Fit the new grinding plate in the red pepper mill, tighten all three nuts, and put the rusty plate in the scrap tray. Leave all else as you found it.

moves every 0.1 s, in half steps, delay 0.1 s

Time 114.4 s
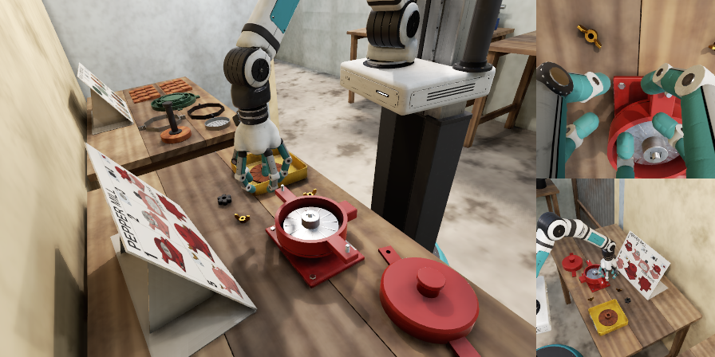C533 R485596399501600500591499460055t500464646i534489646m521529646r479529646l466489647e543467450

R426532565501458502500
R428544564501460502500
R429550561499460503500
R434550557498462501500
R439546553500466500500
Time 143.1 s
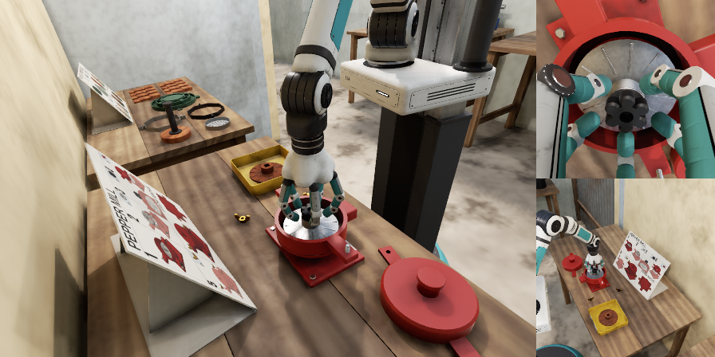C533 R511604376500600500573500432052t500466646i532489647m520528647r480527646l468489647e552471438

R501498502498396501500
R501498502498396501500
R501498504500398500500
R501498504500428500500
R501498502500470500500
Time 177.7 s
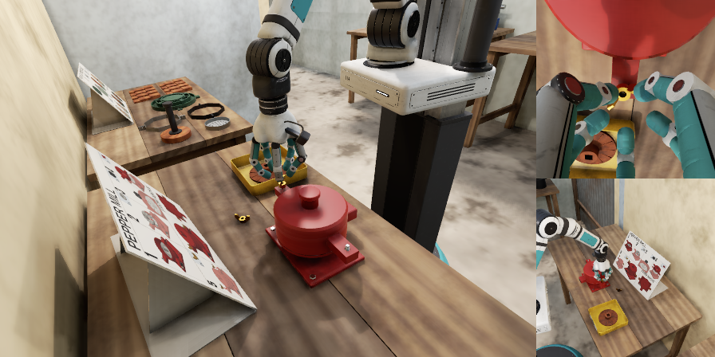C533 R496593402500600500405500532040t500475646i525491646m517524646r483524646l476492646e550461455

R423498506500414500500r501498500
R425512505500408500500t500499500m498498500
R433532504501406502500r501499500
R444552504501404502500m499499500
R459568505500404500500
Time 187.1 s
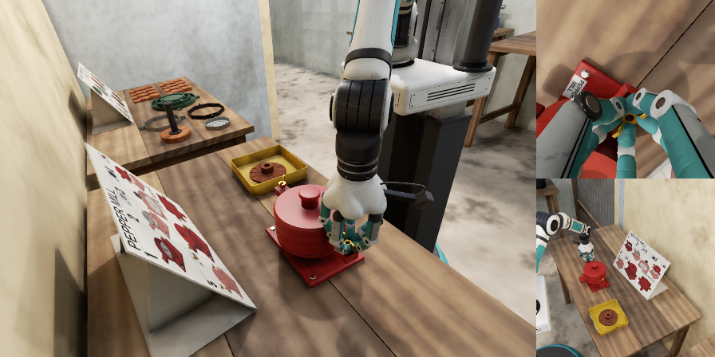C533 R527602349500600501401500483014t500492645i510497646m511515646r490516646l489497646e559479426

hold
R501492502
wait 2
Rt500505497i491502495m492494495r507492495l509502495
R501492502498498501500t500501500i499500500m500499500r500499500l501500500
Rt500499500i501500500m500501500r500501500l499500500
hold
Rt500499499i500500499m500501499r500500499l500500499
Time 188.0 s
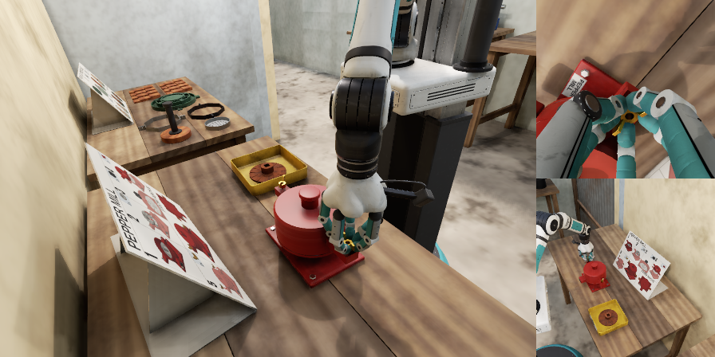C533 R527601349500600500402500482018t500490646i512497647m513516647r488518647l487497647e559479426

R501496502i501500499r500500499l500500499
R501488504t500495499i505499499m503504499r497504499l496498499
R503476503500502500500t500489501i511497500m505507501r494507500l492497500
R503462503500508500500t500486501i515495499m506509500r493508500l489496500
R503454501500518500500i510496501m504506501r496505501
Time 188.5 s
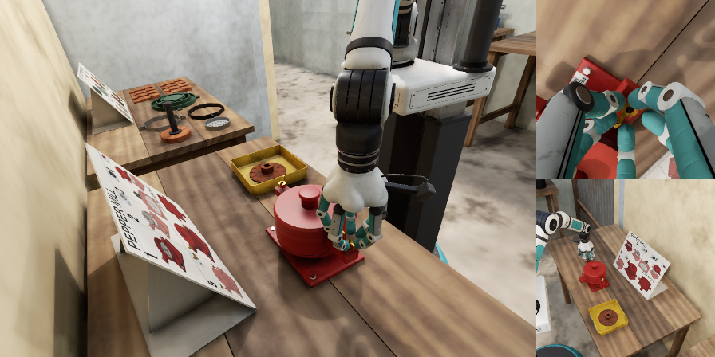C533 R527598349500600500401500484031t500483646i519495646m516521646r485522646l482495646e559477427

R505462502500544500500i504498500m501502500r499501500
R507476502500570500500i500500501l498499501
R509488501500586500500t500499500m499498500r501498500
R509494501500594500500m499498500r501498500
R510498503500596500500m498498500r502497500
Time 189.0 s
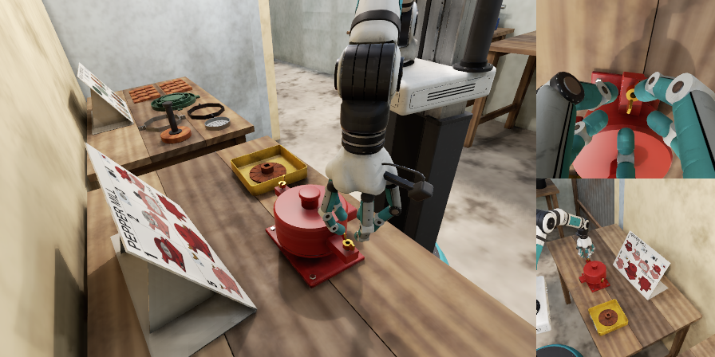C533 R529591349500600500409500541040t500475646i525492647m517524646r483524646l475492647e561474430

R508498503500594500500m498498500
R507498502500572500500
R505498502500546500500r501499500
R503498501498522501500
hold
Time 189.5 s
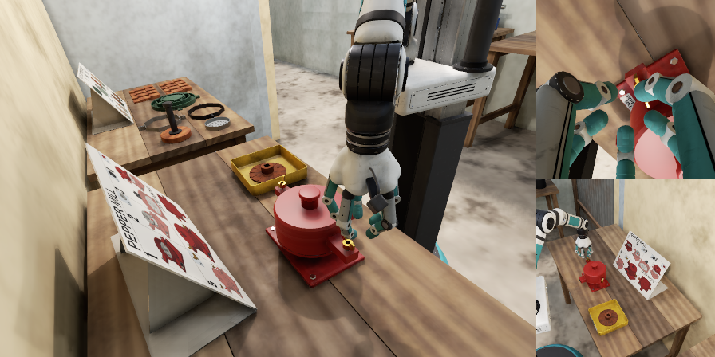C533 R530591349500600501453500588036t500474646i525492647m516522646r485522646l475492647e562474430

R501498504500500500500
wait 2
Rt500505501i500500502m500499502r500500502l500501502
Rt500522499i499502504m502503506r502498503l500503505
Rt500540491i502503507m500501508r503500506l499505507
Rt500542485i499504506m498498506r503501507l500505506
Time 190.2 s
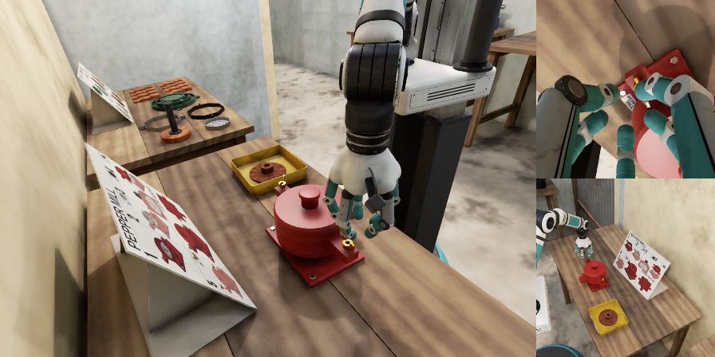C533 R530591349500600500453500588032t500481647i526492649m516522649r485522648l474493649e562474430

Rr503500504l495502504
Ri501501502r503497501l502502501
Rt500503497i498501500
Rt500498502i496501498m498498498r502496497l506501497
Rt500494505i493500487m497496488r501495487l508500487
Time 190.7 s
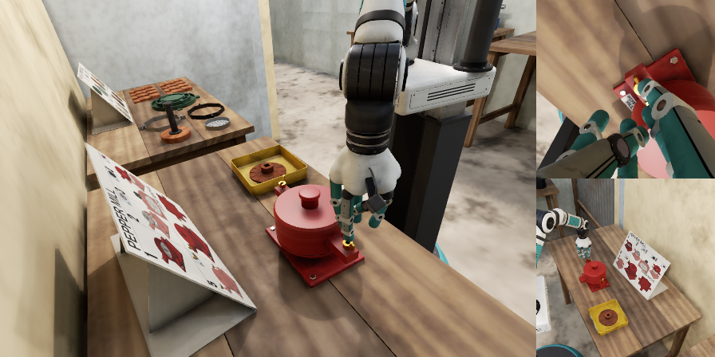C533 R530591349500600500453500588032t500523632i527495656m515521655r489521654l472497656e562474430

Rt500484511i494498469m498497470r499498470l504496468
Rt500481512i503495461m503503461r494505461l499494459
Rt500483510i508495470m504507469r495508467l493494470
Rt500488507l492496486
Rt500496501i505498496m502505495
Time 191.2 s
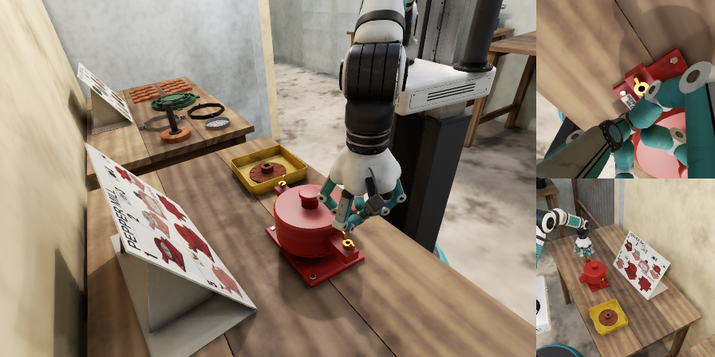C533 R530591349500600500453500588017t500505644i520493616m513517617r486518615l481494615e562474430

Rt500497501i503499497m502503497r499502498l496499497
Ri502500496m501501496l498499496
R501502504t500498501r500500499
R501508504
R501516504
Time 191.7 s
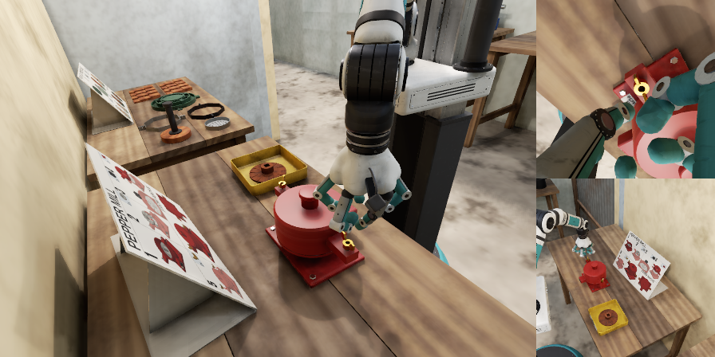C533 R530592349500600500453500588020t500501646i526492609m516522609r484522609l475492608e562474430

R501524504
R501530504
R501530504
R501522504
R501514502
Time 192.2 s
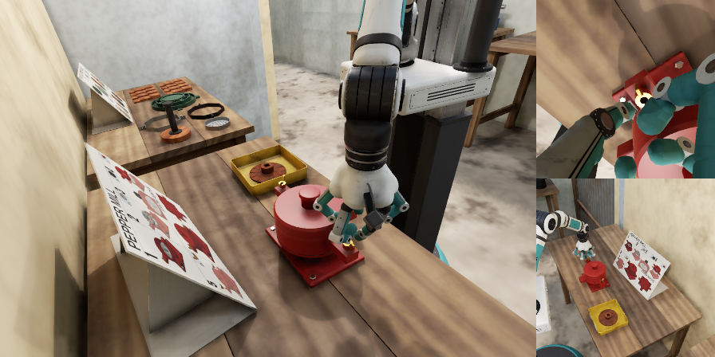C533 R530599349500600500453500588020t500500646i526492608m516522608r484522608l475491608e561477427

R496504491
R494496479
R485494478
R475496486
R466496496
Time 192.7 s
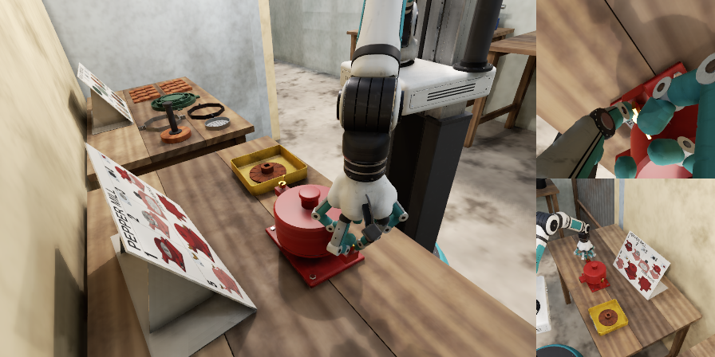C533 R528601346500600501453500588020t500500646i526492608m516522608r484522608l475491608e559481425

R464496507
R471498520t500501500
R481498529
R495500532t500503499
R508502533t500504498
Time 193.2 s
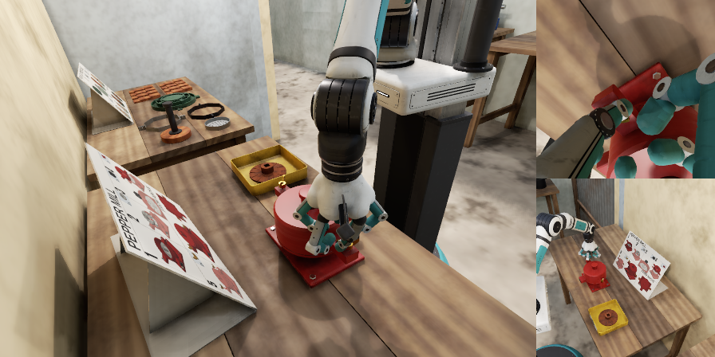C533 R520600348500600500453500588022t500497648i526492608m516522608r484522608l475491608e556481426

R521500528
R532500522
R540500508t500503498
R542500497
R535500486
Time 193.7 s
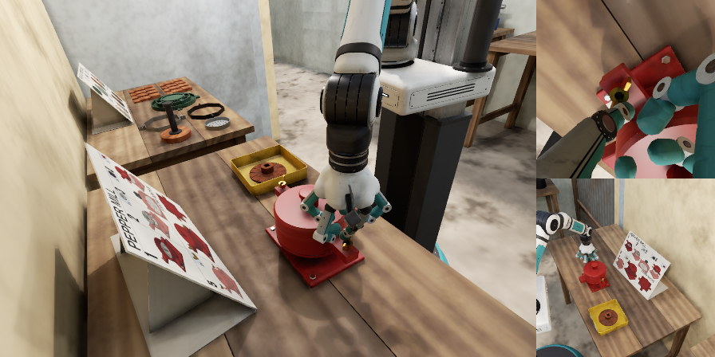C533 R525601353500600500454500589021t500502646i526492608m516522608r484522608l475491608e558477428

R525498475
R510498470t500495503
R497498469t500494503
R482496475t500494503
R471496485t500495503
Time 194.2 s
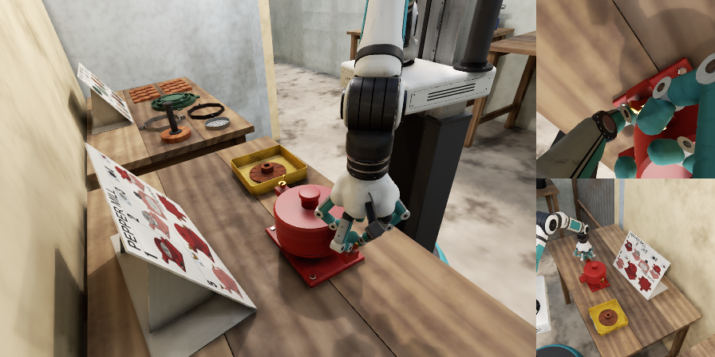C533 R530601347500600500453500588021t500503645i526492608m516522608r484522608l475491608e560480425

R464494496
R464496507
R471498520
R479500529t500502499
R493500533
